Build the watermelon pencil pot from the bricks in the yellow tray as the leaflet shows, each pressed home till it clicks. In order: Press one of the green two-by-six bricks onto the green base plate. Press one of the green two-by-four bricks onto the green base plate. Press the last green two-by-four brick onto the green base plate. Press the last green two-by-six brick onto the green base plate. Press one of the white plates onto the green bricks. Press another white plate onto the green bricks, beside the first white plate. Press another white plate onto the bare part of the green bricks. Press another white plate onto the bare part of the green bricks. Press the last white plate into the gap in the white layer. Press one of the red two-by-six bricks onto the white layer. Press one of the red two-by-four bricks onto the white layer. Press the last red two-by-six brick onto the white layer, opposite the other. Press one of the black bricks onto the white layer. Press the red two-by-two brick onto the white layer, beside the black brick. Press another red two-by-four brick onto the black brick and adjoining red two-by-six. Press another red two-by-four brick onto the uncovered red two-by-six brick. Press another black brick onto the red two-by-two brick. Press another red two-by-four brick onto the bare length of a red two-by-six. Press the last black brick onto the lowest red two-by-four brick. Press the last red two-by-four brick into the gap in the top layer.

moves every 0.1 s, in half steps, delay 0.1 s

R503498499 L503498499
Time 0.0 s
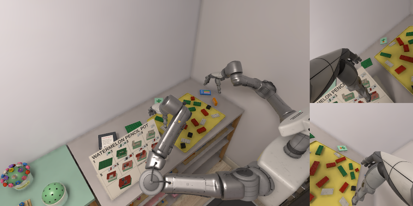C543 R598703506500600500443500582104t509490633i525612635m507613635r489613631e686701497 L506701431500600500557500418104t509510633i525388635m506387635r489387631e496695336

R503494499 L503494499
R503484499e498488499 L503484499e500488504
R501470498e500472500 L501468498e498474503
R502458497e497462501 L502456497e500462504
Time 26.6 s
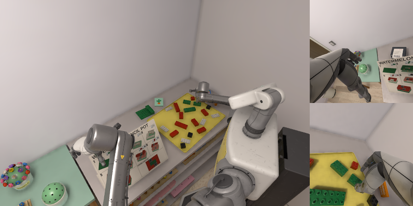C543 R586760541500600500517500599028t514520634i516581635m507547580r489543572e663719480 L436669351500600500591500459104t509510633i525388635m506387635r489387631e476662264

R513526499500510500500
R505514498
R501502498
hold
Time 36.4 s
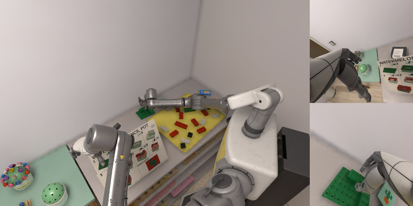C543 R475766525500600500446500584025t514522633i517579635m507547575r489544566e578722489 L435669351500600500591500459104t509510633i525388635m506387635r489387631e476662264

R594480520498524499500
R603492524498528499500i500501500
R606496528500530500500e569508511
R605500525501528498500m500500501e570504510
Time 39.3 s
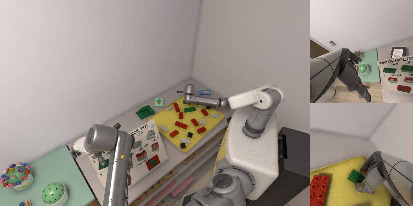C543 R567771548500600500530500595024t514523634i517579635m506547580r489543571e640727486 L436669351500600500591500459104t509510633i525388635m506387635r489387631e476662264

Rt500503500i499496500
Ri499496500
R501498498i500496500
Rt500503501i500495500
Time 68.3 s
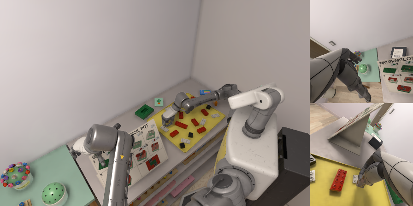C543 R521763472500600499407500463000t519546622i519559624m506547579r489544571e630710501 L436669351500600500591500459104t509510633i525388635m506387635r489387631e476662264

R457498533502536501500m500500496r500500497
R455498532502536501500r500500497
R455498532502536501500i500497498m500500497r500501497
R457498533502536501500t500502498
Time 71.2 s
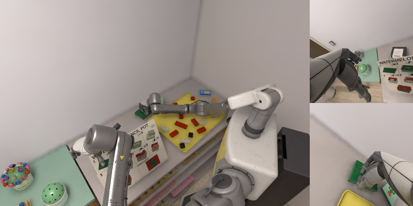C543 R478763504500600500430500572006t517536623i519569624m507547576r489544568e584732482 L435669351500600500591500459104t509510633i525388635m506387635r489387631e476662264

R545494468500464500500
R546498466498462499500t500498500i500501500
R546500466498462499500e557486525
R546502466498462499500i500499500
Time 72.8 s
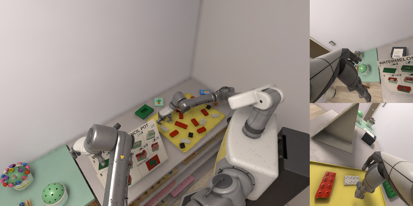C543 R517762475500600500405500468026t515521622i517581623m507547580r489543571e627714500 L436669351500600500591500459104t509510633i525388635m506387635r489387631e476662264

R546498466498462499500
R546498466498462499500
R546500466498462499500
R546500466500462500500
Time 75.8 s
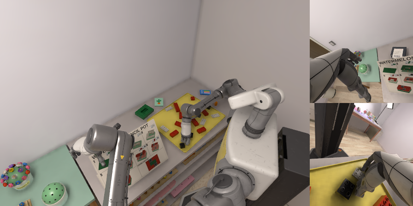C543 R554776447500600500484500401020t516525622i518575623m507547580r489543571e632702504 L436669351500600500591500459104t509510633i525388635m506387635r489387631e476662264

Rt501504500i500496500
Rt501504500i501496500
Rt501504500i501496500
Rt500502499i500498499
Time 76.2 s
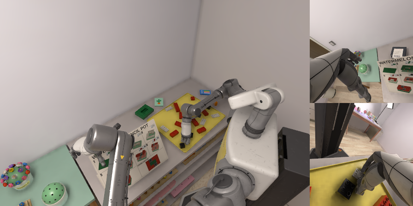C543 R554775447500600500484500401013t516529622i518571624m507547580r489543571e632702505 L436669351500600500591500459104t509510633i525388635m506387635r489387631e476662264

R501500498t500505498i500496498m500500498r500500498
Rm500500497r500500497
Rt501507499i501495499m500500496r500500497
R500498500i501494498m500500497r500500497
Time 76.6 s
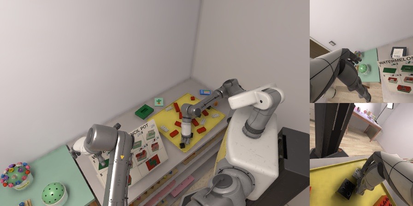C543 R554776447500600500484500401013t516529622i518571623m507547577r489543569e632702504 L436669351500600500591500459104t509510633i525388635m506387635r489387631e476662264

R500488500t501508498i501493498m500500497r500500497
R500472500t501509497i501492497m500500497r500500497
R497452503500506500500
R487440510500512500500t501510497i502490496m500500497r500501497
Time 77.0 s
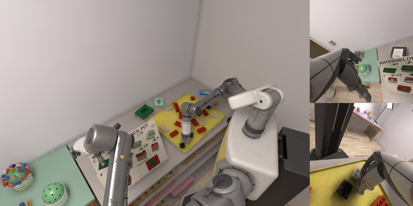C543 R553771447500600500484500401013t516530622i518571623m507547573r489543565e632701505 L436669351500600500591500459104t509510633i525388635m506387635r489387631e476662264

R476454520500522500500
R463478529500532500500t501511497m500500497r500501498
R457492531500536500500
R457498531500536500500t501510497m500501498r500501498e501518494
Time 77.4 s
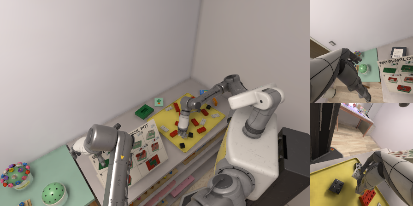C543 R547763452500600500465500406013t516530622i518571624m507547570r489545562e632695507 L436669351500600500591500459104t509510633i525388635m506387635r489387631e476662264

R459498532499536502500
R459498532499538502500
R460498530502538501500t501510497m500501499r500501499
R457498531502536501500
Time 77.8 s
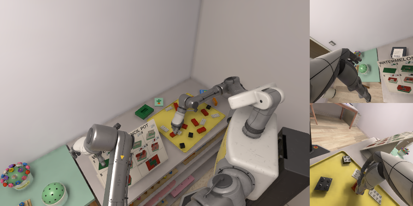C543 R537763459500600499440500420013t516530622i518571624m507548569r489545560e633698506 L436669351500600500591500459104t509510633i525388635m506387635r489387631e476662264

R457498531502536501500
R457498531502536501500
R460498530501536503500
R460498530501536503500
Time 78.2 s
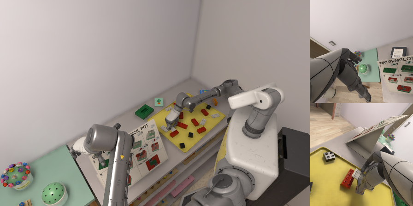C543 R528763467501600500421500439014t516530622i518571624m507549568r489546560e631703504 L436669351500600500591500459104t509510633i525388635m506387635r489387631e476662264

R459498532502538501500
R457498531502538501500
R458498530502536501500
R459498532502536501500
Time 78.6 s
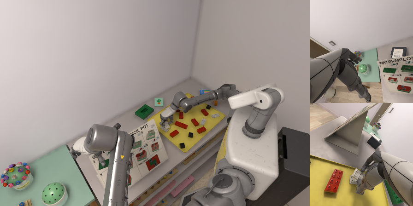C543 R518763474500600499407500463014t516530622i518571624m507549568r489546560e628710502 L436669351500600500591500459104t509510633i525388635m506387635r489387631e476662264

R459498532502536501500
R457498531502536501500
R458498530502536501500
R458498530502536501500
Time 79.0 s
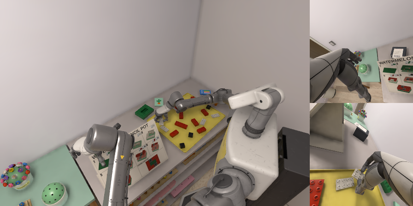C543 R509763481500600499400500490014t516530622i518571624m507549568r489546560e621718498 L436669351500600500591500459104t509510633i525388635m506387635r489387631e476662264

R457498531502536501500
R459498532502536501500
R460498530502538501500
R458498530503538499500
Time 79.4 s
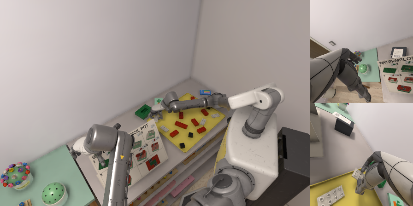C543 R499762488500600499402500518014t516530622i518571624m507549568r489546560e613724494 L436669351500600500591500459104t509510633i525388635m506387635r489387631e476662264

R457498531503536499500
R457498531502536501500
R458498530502536501500
R459496532503536499500
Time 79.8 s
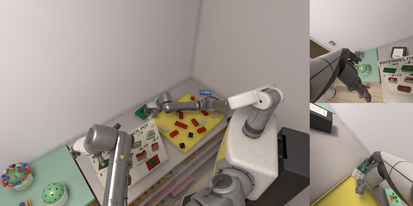C543 R490762495500600499410500544014t516530622i518571624m507549568r489546560e601729489 L436669351500600500591500459104t509510633i525388635m506387635r489387631e476662264

R459496532503536499500
R458500530502536501500
R461508529504534502500
R467514525503530499500
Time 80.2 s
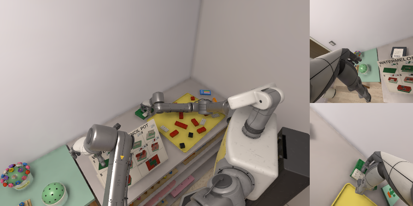C543 R480763502500600499426501567014t516530622i518571624m507549568r489546560e588731485 L436669351500600500591500459104t509510633i525388635m506387635r489387631e476662264

R480520515503518499500
R493524506502508501500
R499514502502504501500
hold
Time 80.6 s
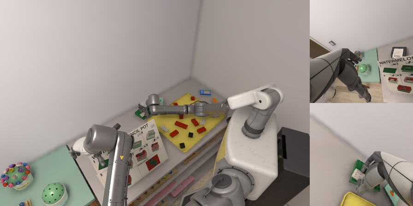C543 R476767505500600499434500576014t516530622i518571624m507549568r489546560e581732481 L435669351500600500591500459104t509510633i525388635m506387635r489387631e476662264

hold
R503500499
hold
hold
hold
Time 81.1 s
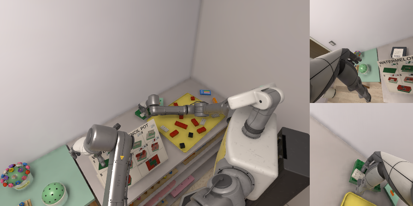C543 R476768506500600500435500576014t516530622i518571624m507549568r489546560e581732481 L436669351500600500591500459104t509510633i525388635m506387635r489387631e476662264

R504496502500496500500
R503496503500490500500
R506496507500484500500
R507498508500478500500
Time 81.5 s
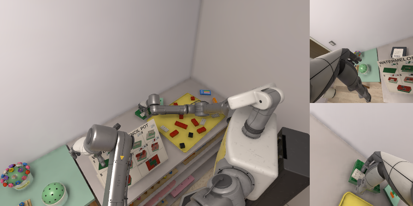C543 R476767506500600500431500572014t516530622i518571624m507549568r489546560e582732481 L436669351500600500591500459104t509510633i525388635m506387635r489387631e476662264

R506500505499482502500
R506500505499488502500
hold
R502498501500498500500
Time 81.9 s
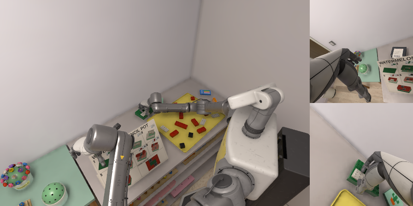C543 R477767508500600500423500563014t516530622i518571624m507549568r489546560e585730484 L436669351500600500591500459104t509510633i525388635m506387635r489387631e476662264

hold
hold
hold
R503500497494492504500
R502502495490486508500
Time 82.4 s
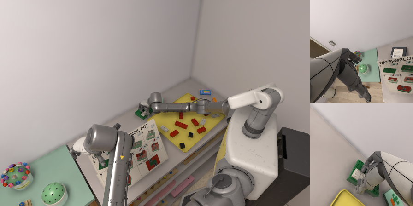C543 R477768507500600499422500562014t516530622i518571624m507549568r489546560e585730484 L436669351500600500591500459104t509510633i525388635m506387635r489387631e476662264

R502500496
R501500498497496503500
R501504498
R503504499
